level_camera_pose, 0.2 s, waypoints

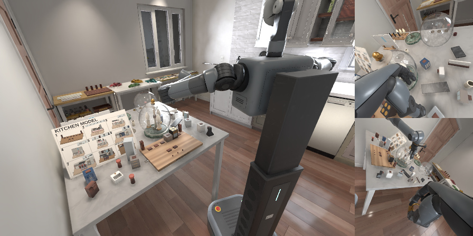R 550 319 1217, 0 100 1, -98 0 18, 1, tips 17 34 123, 25 59 124, 6 45 64, -14 43 56. L -13 424 1146, 25 95 15, 97 -25 -2, 67, tips 17 -5 124, 27 -88 125, 6 -89 125, -13 -40 66. Base. Camera 1524, -2 45 89, 100 5 0
R637580554500600501402500518001t500500500i500500500m500500500r500500500 L497606537525595515597475498067t500500500i500500500m500500500r500500500 B500500500

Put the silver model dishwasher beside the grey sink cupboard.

R637580554500600501401500517000t501506498i499493498 L515632532504600502598495521068t500501500r500499499
